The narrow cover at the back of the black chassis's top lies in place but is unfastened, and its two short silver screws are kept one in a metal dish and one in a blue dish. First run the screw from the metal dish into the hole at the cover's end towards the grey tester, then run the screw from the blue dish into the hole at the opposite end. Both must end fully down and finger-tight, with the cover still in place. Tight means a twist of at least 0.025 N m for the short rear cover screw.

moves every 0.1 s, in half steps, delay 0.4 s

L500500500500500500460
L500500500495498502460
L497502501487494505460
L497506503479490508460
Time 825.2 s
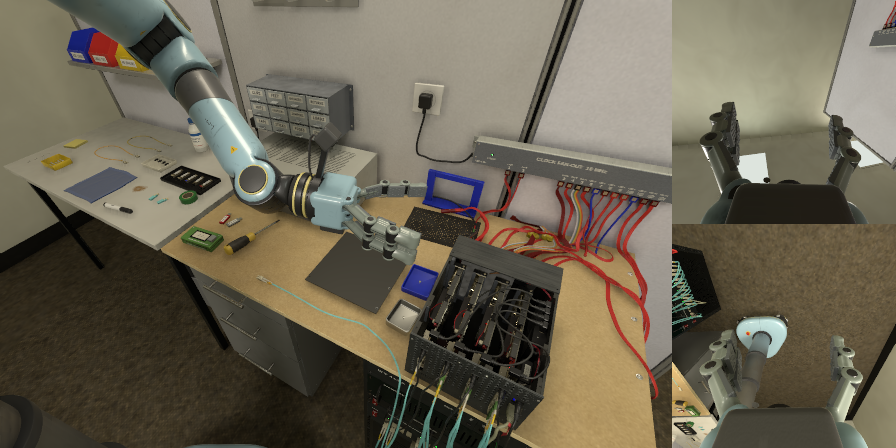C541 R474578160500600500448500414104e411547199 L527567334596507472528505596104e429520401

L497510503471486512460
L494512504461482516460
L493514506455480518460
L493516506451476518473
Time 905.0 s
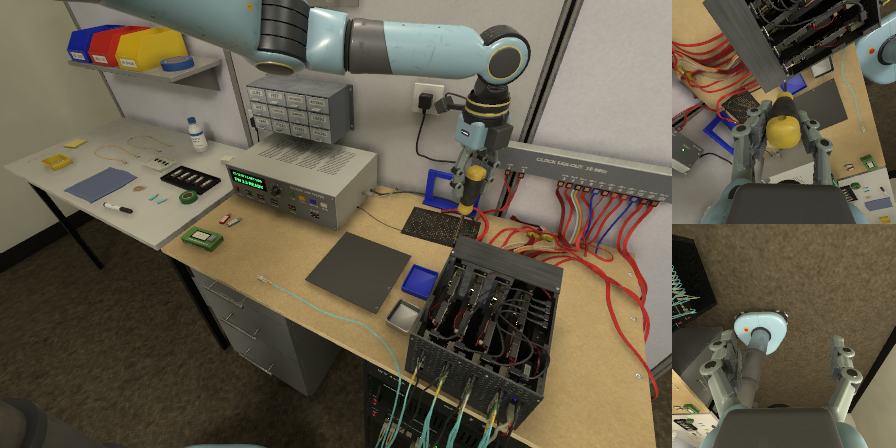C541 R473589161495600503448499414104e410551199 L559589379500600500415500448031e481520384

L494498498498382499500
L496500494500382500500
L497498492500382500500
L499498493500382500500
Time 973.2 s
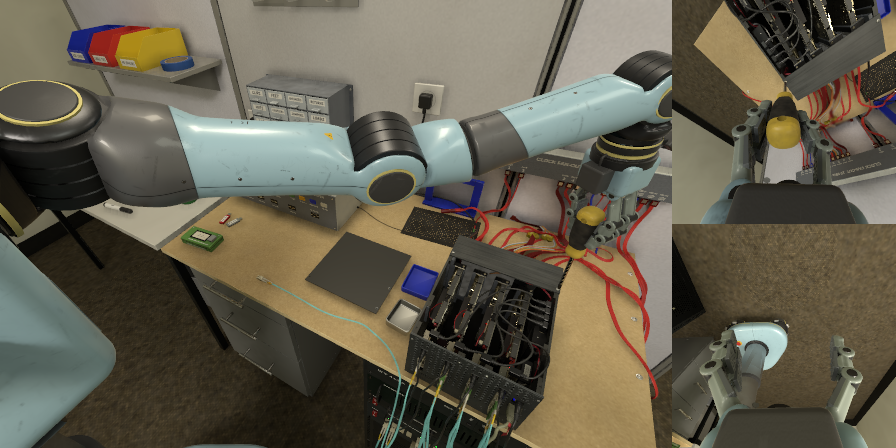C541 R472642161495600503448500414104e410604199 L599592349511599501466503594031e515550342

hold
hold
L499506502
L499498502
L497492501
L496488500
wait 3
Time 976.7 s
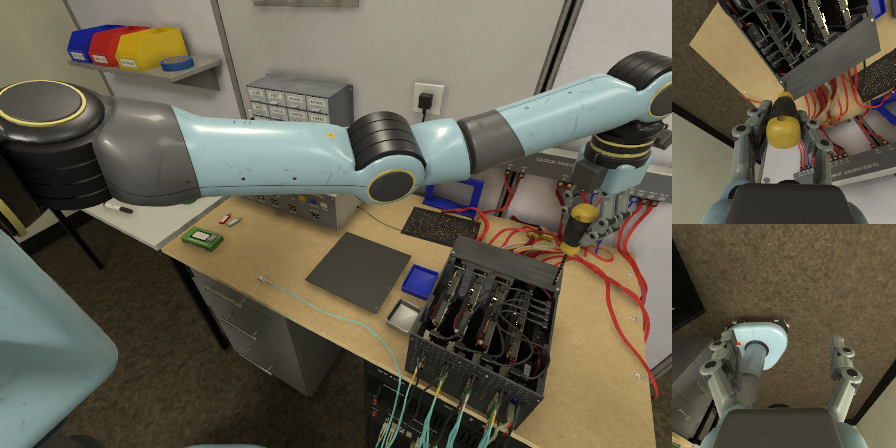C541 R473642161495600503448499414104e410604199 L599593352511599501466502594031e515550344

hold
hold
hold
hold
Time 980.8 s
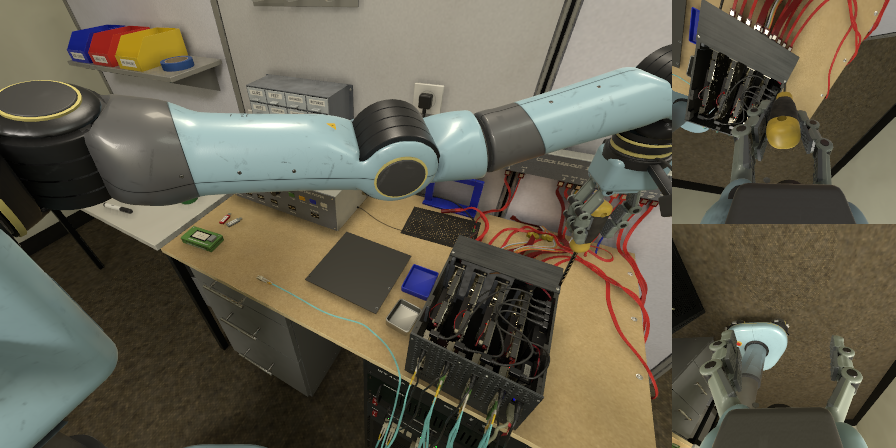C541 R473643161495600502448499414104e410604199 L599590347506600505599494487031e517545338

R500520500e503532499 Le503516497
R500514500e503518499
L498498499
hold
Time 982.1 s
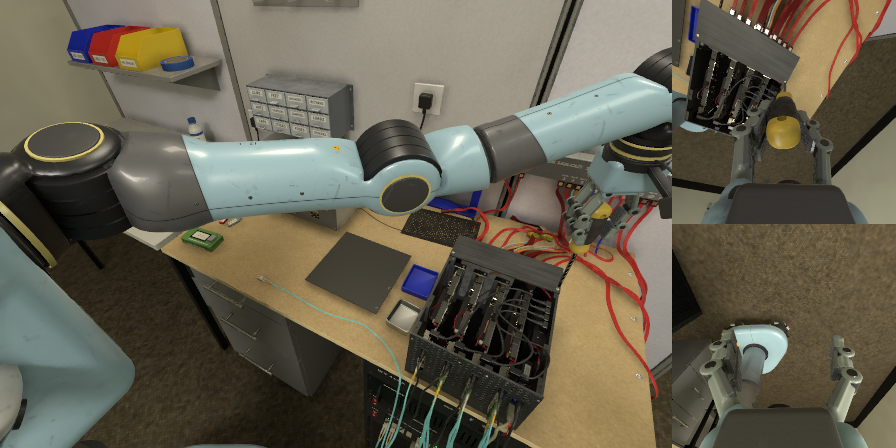C541 R473652161495600503448499414104e410615199 L599591347506600504599495488031e518550338

hold
hold
hold
L500504500
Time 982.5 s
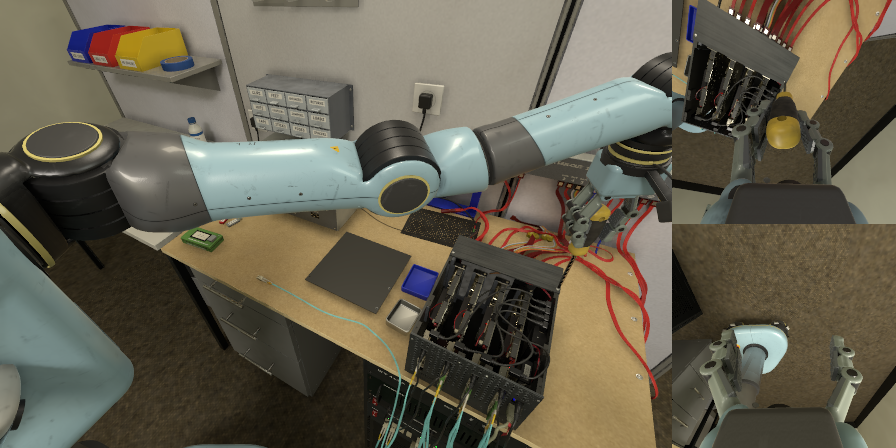C541 R472652161495600503448499414104e410615199 L599592347506600505599494488031e518551338

L500498500
L498496499500500500500
L498498499
L498506499
L500510500500508500500
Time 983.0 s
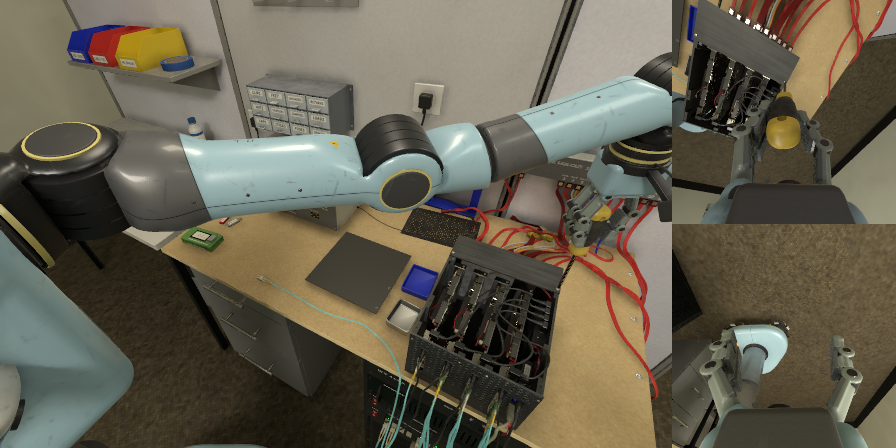C541 R472652161495600503448499414104e410615199 L599592347506600505599495488031e518549337

L500512500503544503500
L500512504504582506500
L500512504506602507500
L499512508504606506500
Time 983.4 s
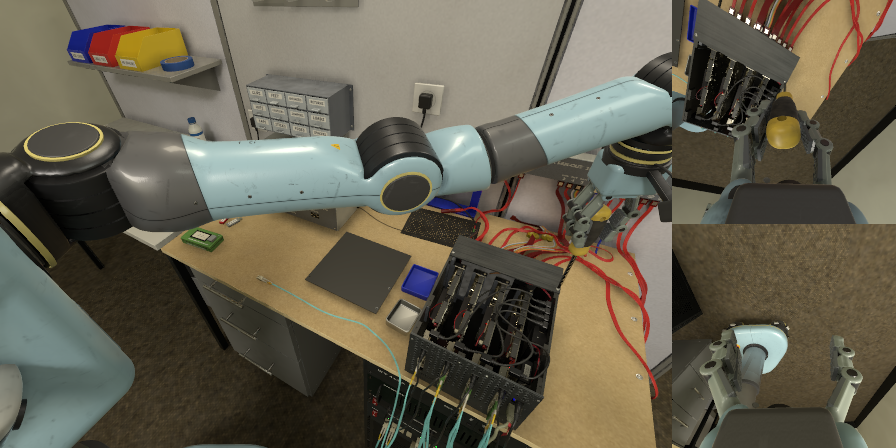C541 R473652161495600503448499414104e410615199 L599592347506600505599495488031e518550337

L496512509505608504500
L499512508505608504500
L501512509505606504500
L502512510505606504500
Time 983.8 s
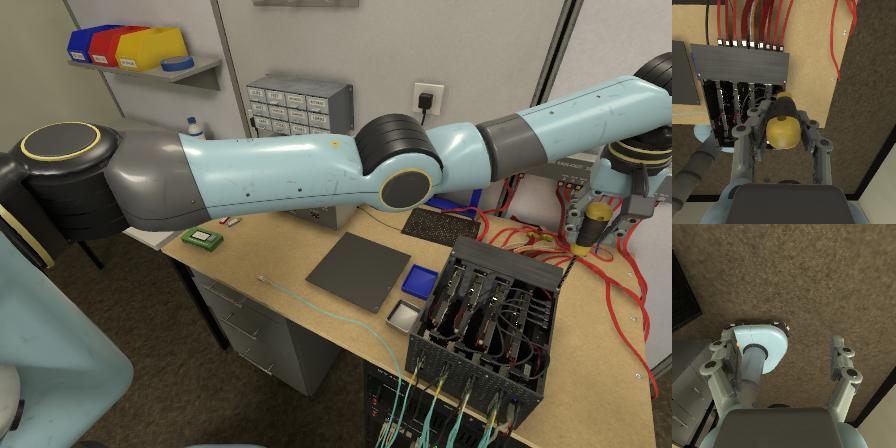C541 R472652161495600503448500414104e410615199 L599592348505600505581498442031e518549337

L502512512504608502500
L500512511504608500500
L502512512504608500500
L503512508507606499500
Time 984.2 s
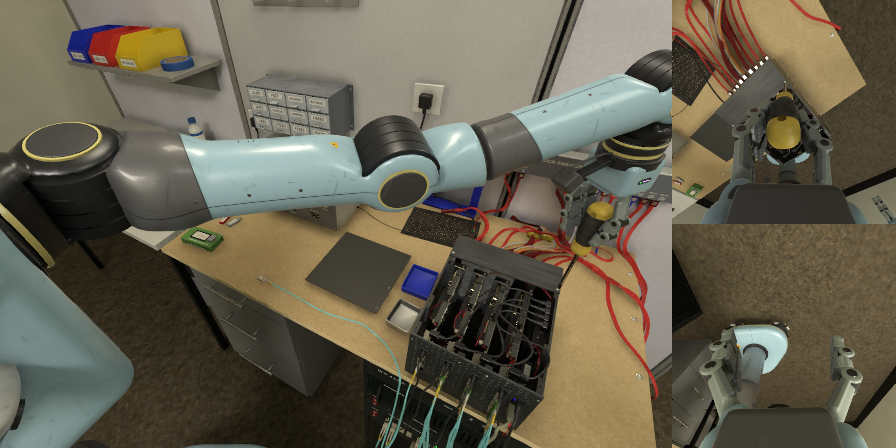C541 R472652161495600503448500414104e410615199 L599592349506600503517502401031e518550339

L506512507507606499500
L504512506508608497500
L505512504508608497500
L506510501510600498500
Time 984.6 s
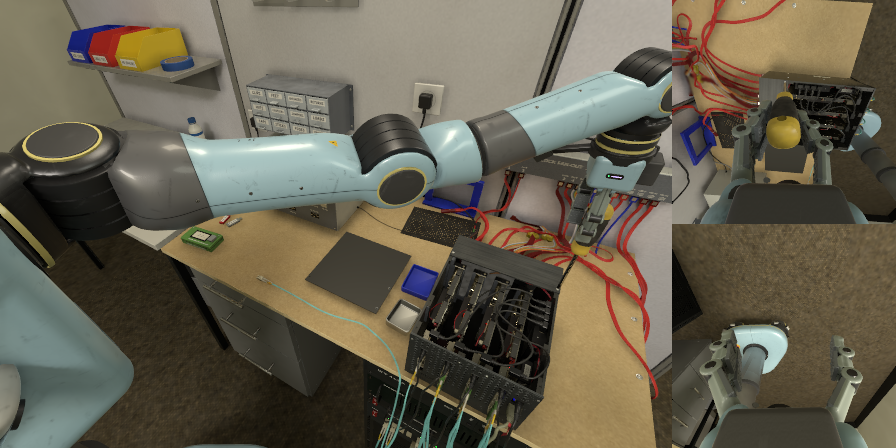C541 R472652161495600503448500414104e410615199 L599592351507600499442504419031e517549341

L502512501508562497500
L503512503503524499500
hold
hold
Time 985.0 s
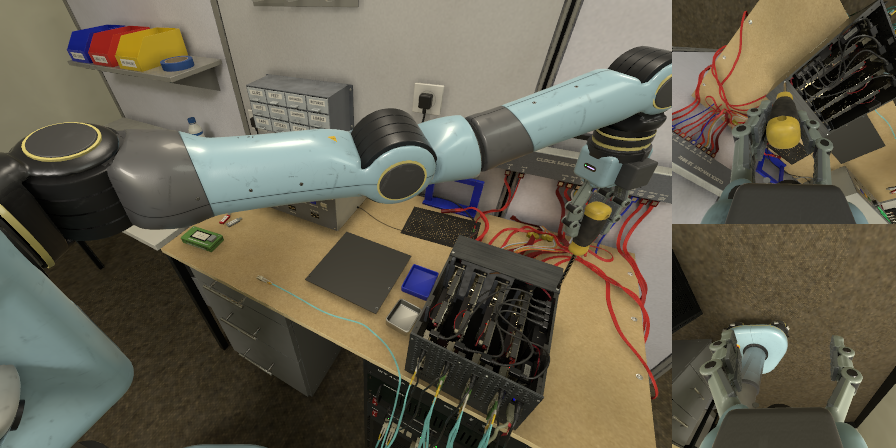C541 R472652161495600503448500414104e410615199 L599592352508600497402508484031e517548342

hold
L500504500503500499500
L500496500
L500492500
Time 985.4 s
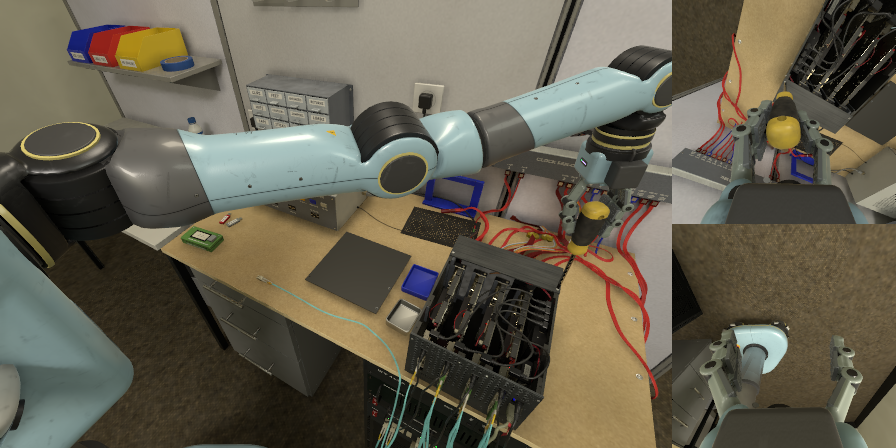C541 R472652161495600503448500414104e410615199 L600592352508600496401509512031e518547342

L500488500
hold
hold
hold
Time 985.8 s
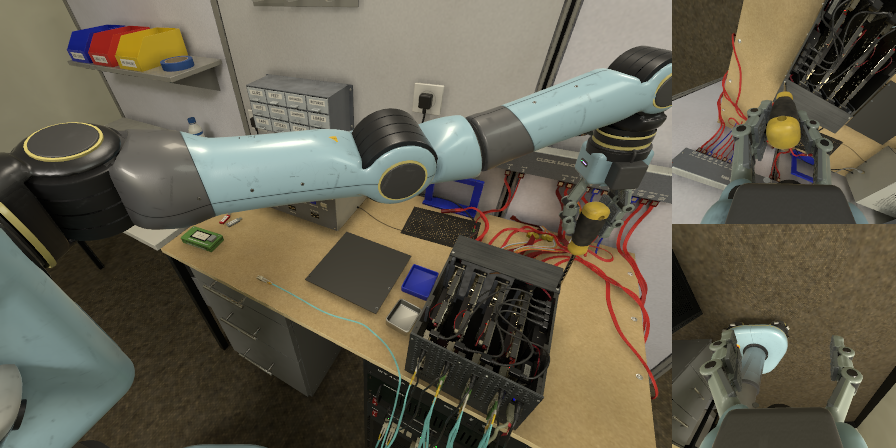C541 R473652161495600503448499414104e410615199 L600592352508600497401509512031e517549342

hold
L495498496497456501500
L495498496494412504500
L493500497492396503500
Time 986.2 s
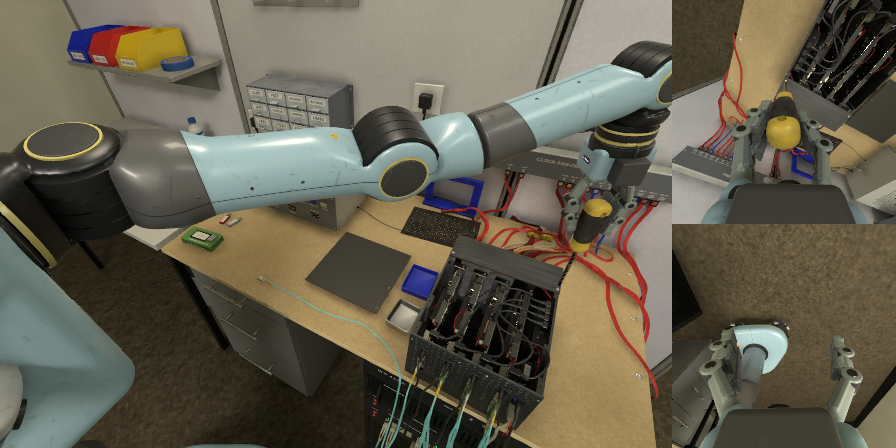C541 R473652161495600503448499414104e410615199 L600591352509600498401509512031e517548342

L495496496492396503500
L497498497494396504500
L497498492495394502500
L497498492496394500500
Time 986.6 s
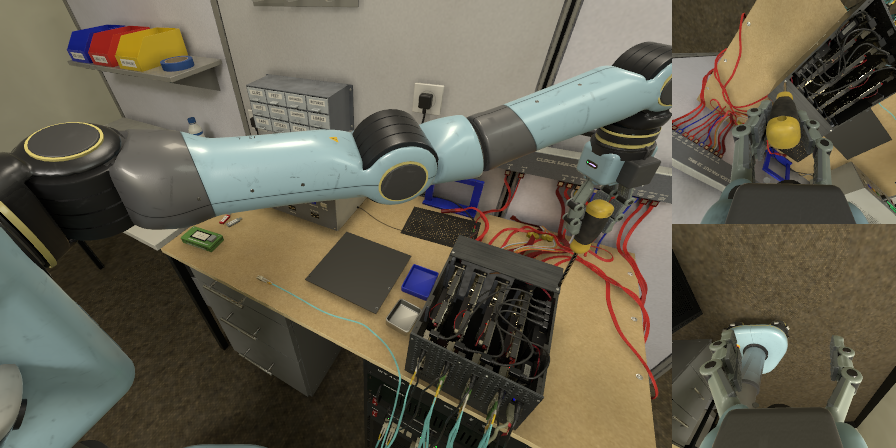C541 R473652161495600503448499414104e410615199 L600591352508600498405507471031e517549342

L497500492496394500500
L498498490496394500500
L498498490496396498500
L499498493494396498500
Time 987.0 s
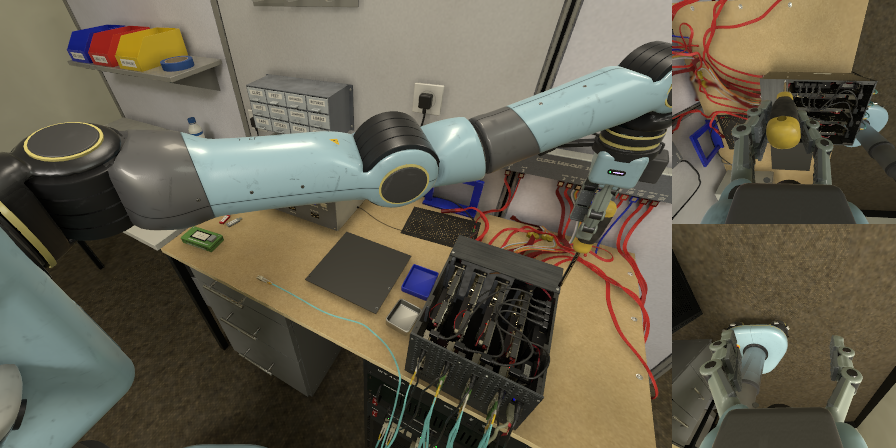C541 R473652161495600503448499414104e410615199 L599591351507600501453504412031e518549341

L501500494494394498500
L501498492495394496500
L503498493495394496500
L502498496493394495500
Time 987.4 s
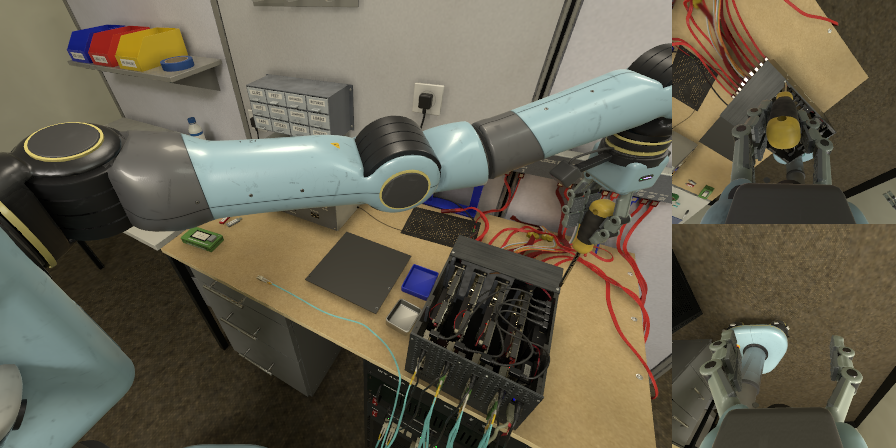C541 R473652161495600503448499414104e410615199 L599591349506600504528502404031e518550339

L500498496494402493500
L501502498497438497500
L500506500498478499500
L500506500
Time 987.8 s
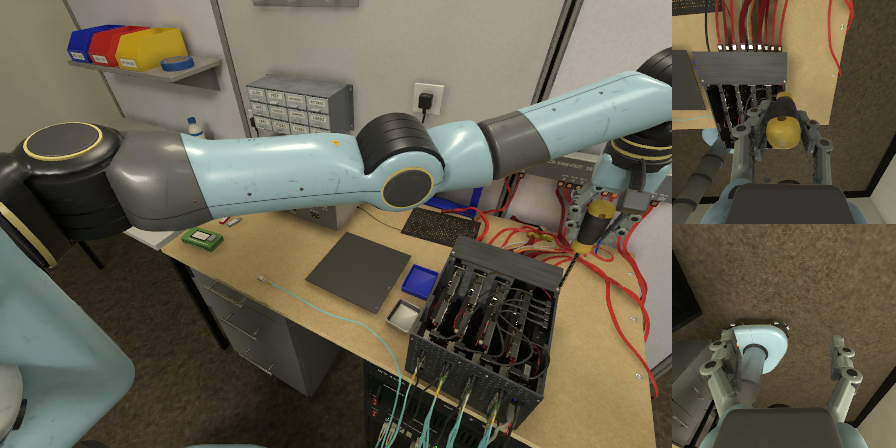C541 R473652161495600503448499414104e410615199 L599591347505600504588498452031e518548337

L497506501501500498500
L496508500
L497512501500506500500
L499512502503542503500
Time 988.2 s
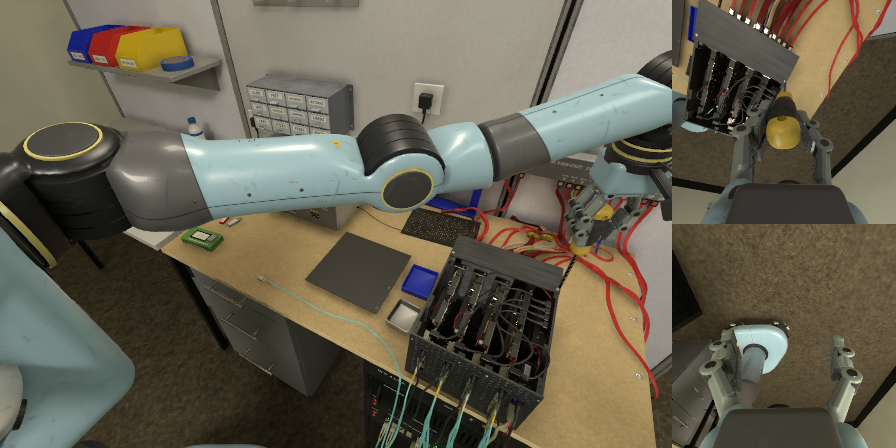C541 R473652161495600503448499414104e410615199 L599592347506600505599495488031e518548337

L498512504506584507500
L497512507506604507500
L499512508506606507500
L499512508506606507500
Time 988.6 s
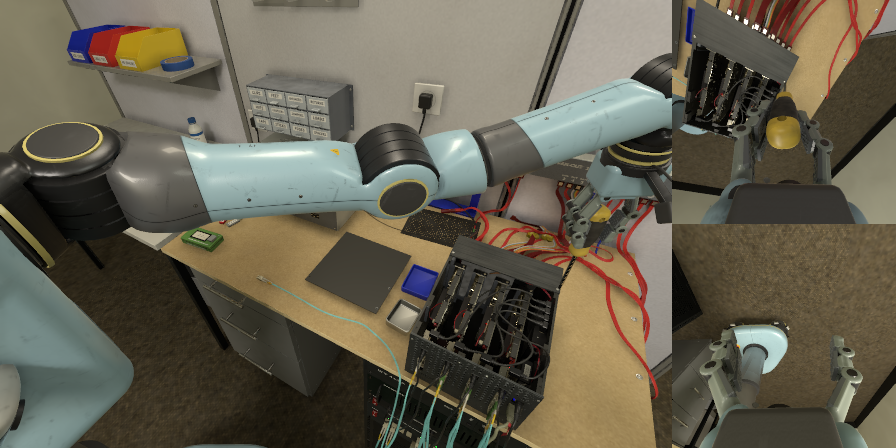C541 R472652161495600503448500414104e410615199 L599592347507600505598494483031e518552338

L499512508507608505500
L497506512507608505500
R499498502 L495506511507606503500
L498506510507606503500
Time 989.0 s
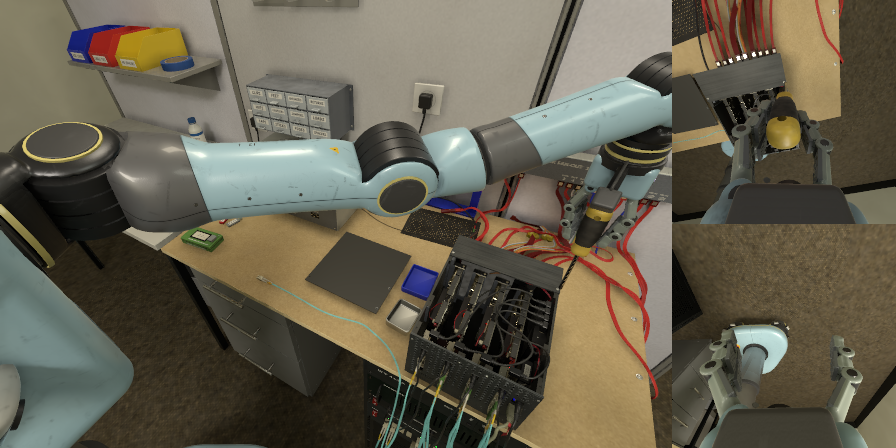C541 R472652161495600503448500414104e410615199 L599593348507600503561499421031e518551339

L499506513506606502500
L499506513506606501500
L497506512507608499500
L501506507509608499500
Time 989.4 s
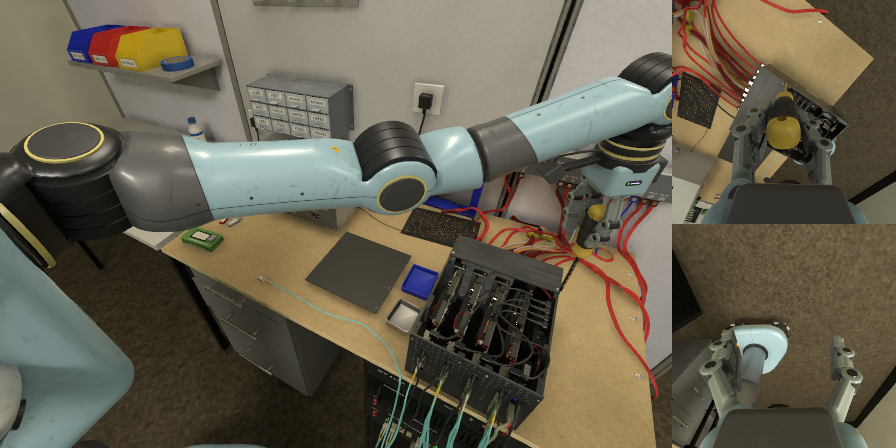C541 R473652161495600503448499414104e410615199 L599593349508600501487502401031e517552340

L500506504510606498500
L501506503510606498500
L499506502510600498500
L497506501507564499500
